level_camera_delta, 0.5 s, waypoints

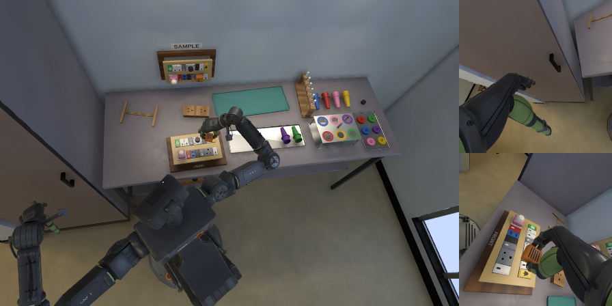R 30 1213 658, -1 100 2, -100 -1 3, 33, tips 15 22 124, 23 71 126, 4 70 125, -10 42 56, -22 41 51. L -549 1071 203, 0 100 0, 63 0 -78, 96, tips 15 12 123, 21 -106 124, 4 -106 125, -13 -107 122, -28 -104 102. Base. Camera 1377, 10 90 42, 99 -11 0

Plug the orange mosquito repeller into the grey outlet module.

R506546462499474499485t503546479i498474491m501476489r500501499l500501500 L500500500 B500500500
